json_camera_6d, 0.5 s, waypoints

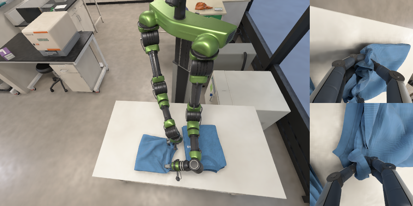R 131 327 1117, -23 53 82, -97 -20 -15, 1, tips 0 -7 144, 12 10 147, -12 12 145. L 109 471 996, -32 49 81, -94 -26 -21, 3, tips 0 20 144, 12 1 144, -12 0 145. Base. Camera 1960, -8 -56 -83
{"right": {"position": [0.131, 0.327, 1.117], "rotation": [-0.083, 0.824, -0.560, -0.970, -0.197, -0.146], "gripper": 0.001, "thumb": [0.000, -0.007, 0.144], "index": [0.012, 0.010, 0.147], "middle": [-0.012, 0.012, 0.145]}, "left": {"position": [0.109, 0.471, 0.996], "rotation": [-0.108, 0.829, -0.549, -0.941, -0.263, -0.213], "gripper": 0.003, "thumb": [0.000, 0.020, 0.144], "index": [0.012, 0.001, 0.144], "middle": [-0.012, 0.000, 0.145]}, "base": [0.000, 0.000, 0.000]}

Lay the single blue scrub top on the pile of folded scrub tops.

{"right": {"position": [0.131, 0.331, 1.118], "rotation": [-0.076, 0.826, -0.558, -0.962, -0.208, -0.177], "gripper": 0.000, "thumb": [0.000, 0.022, 0.125], "index": [0.012, -0.015, 0.133], "middle": [-0.012, -0.010, 0.135]}, "left": {"position": [0.109, 0.470, 0.994], "rotation": [-0.109, 0.828, -0.550, -0.921, -0.292, -0.257], "gripper": 0.000, "thumb": [0.000, -0.008, 0.130], "index": [0.012, 0.020, 0.133], "middle": [-0.012, 0.020, 0.132]}, "base": [0.000, 0.000, 0.000]}
